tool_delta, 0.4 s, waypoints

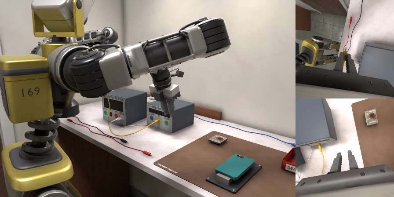R 84 311 934, 22 95 22, 71 0 -70, 20. L -231 214 1126, -28 93 -24, 64 37 67, 11. Base. Camera 435, 0 26 96, 100 0 0

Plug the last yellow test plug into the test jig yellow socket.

R500500500 L364497471502462491489 B500500500
